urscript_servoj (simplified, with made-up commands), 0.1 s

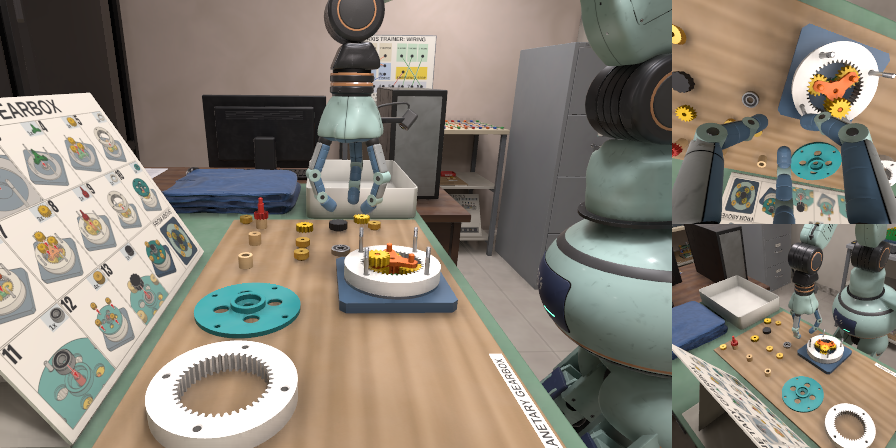R joints -15 12 118 -2 42 -73, 383 104 118, 0 1 -100, 1 100 1, 43, tips 0 -29 146, 26 15 146, -25 15 146. Torso joints 270. Base. Camera 286 726 288, 18 -93 -31, -98 -19 1
servoj([-0.2540, 0.2171, 2.0606, -0.0411, 0.7294, -1.2741])
rq_move(178)
set_thumb([0.000, -0.029, 0.146])
set_index([0.026, 0.015, 0.146])
set_middle([-0.025, 0.015, 0.146])
set_torso([0.270])
set_base([0.000, 0.000, 0.0000])

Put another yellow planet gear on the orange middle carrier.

servoj([-0.1345, 0.2699, 1.9865, -0.0270, 0.7450, -1.4080])
set_thumb([0.000, -0.030, 0.146])
set_base([0.000, 0.000, -0.0001])
